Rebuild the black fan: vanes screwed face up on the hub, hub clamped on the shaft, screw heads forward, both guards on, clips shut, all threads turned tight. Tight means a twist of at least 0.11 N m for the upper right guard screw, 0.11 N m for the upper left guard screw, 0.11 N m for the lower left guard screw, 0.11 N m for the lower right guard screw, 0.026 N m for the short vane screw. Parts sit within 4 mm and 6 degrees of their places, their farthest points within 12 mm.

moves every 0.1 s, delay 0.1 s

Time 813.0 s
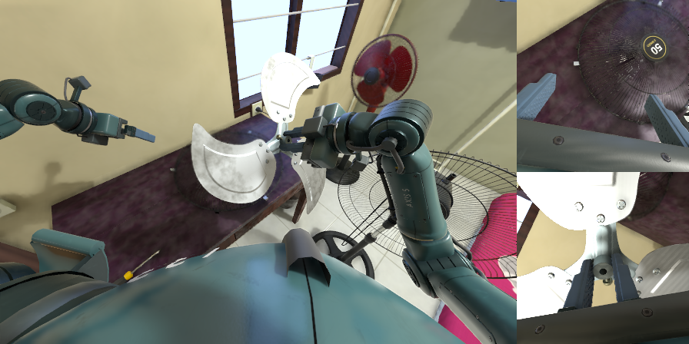C549 R515567331441557558468549419023e584593269 L408581353515579560598496481110e367542253 E511549

B499498486
B499498487
B499498488
B499498490
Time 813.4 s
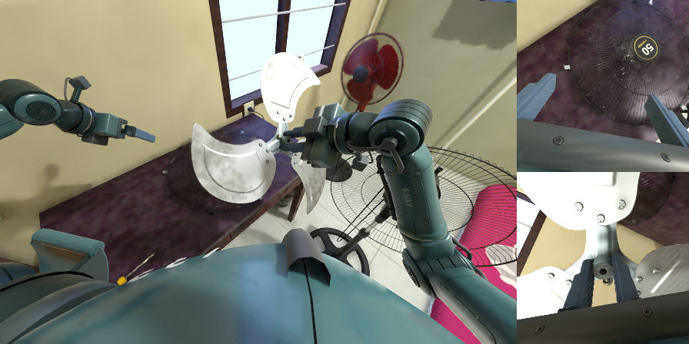C549 R515567331441557558468549419023e584593270 L408581353515579560598496481110e367542253 E511549

B499498491
B500499493
B500499494
B500500496
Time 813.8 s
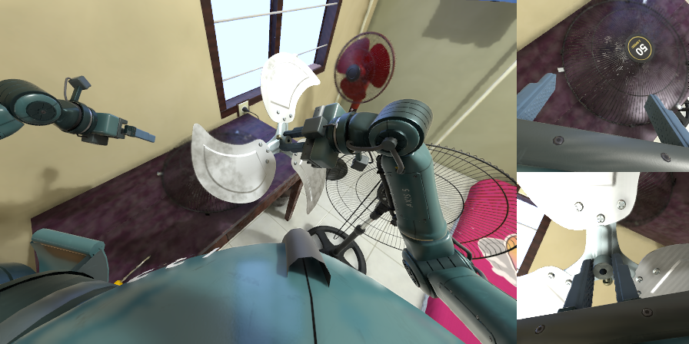C549 R515567331441557558468549419023e584593269 L408581353515579560598496481110e367542253 E511549

hold
hold
B500499500
B500499499
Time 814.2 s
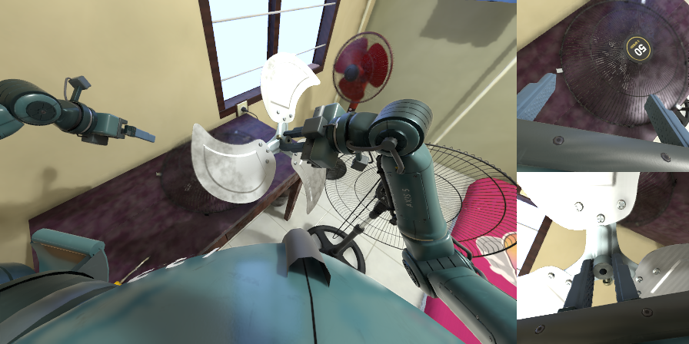C549 R515567331441557558468549419023e584593269 L408581353515579560598496481110e367542253 E511549

B500500498
B500500497
B499500497
B499499496
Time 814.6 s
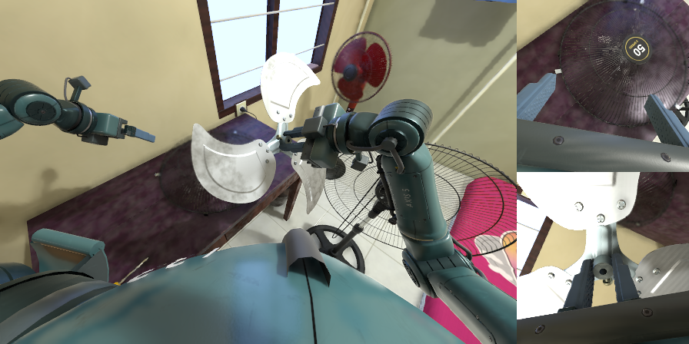C549 R515567331441557558468549419023e584593269 L408581353515579560598496481110e367542253 E511549

B500499496
B500499495
B500499495
B500499494
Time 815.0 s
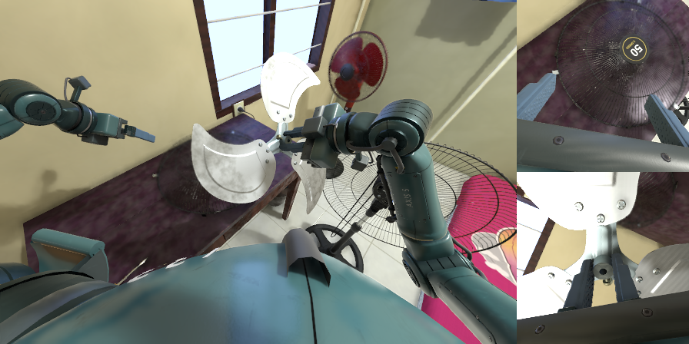C549 R515567331441557558468549419023e584593269 L408581353515579560598496481110e367542253 E511549

B500499494
B499499494
B499499493
B499499492
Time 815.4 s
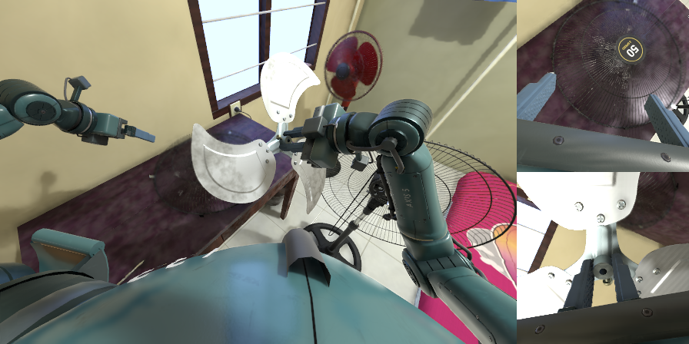C549 R515567331441557558468549419023e584593269 L408581353515579560598496481110e367542253 E511549

B500499492
B500499492
B500499492
B499498492
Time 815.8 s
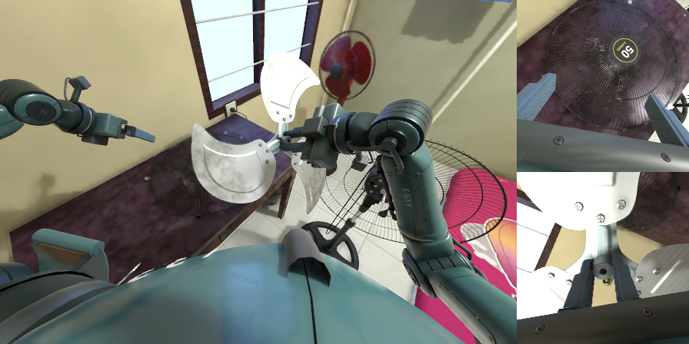C549 R515567331441557558468549419023e584593269 L408581353515579560598496481110e367542253 E511549

B499498491
B499498491
B500499491
B500499491
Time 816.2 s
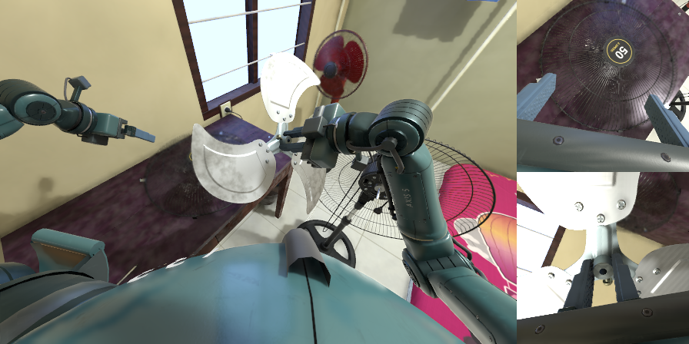C549 R515567331441557558468549419023e584593270 L408581353515579560598496481110e367542253 E511549

B499499491
B499498491
B499498491
B500498491
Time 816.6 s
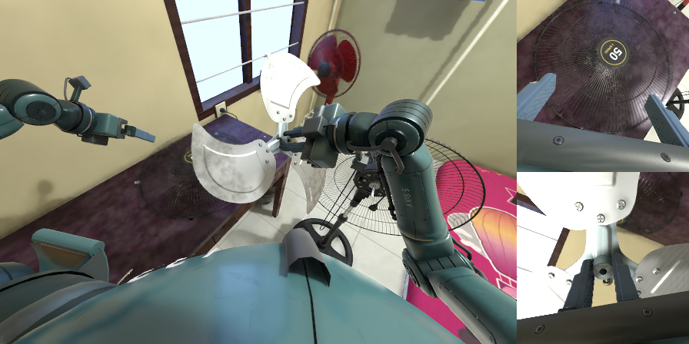C549 R515567331441557558468549419023e584593270 L408581353515579560598496481110e367542253 E511549

B500499491
B500499491
B499499491
B499498492
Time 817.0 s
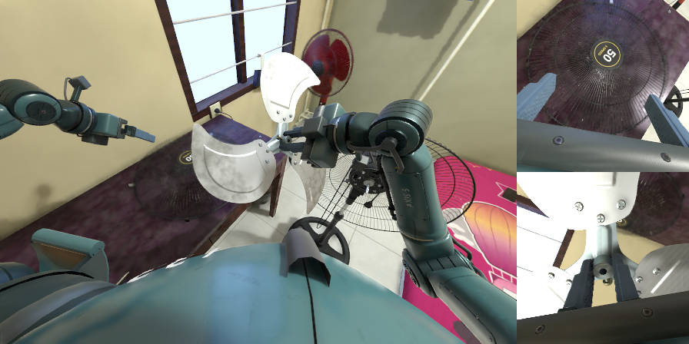C549 R515567331441557558468549419023e584593269 L408581353515579560598496481110e367542253 E511549

B499498492
B500499492
B500499493
B500499493
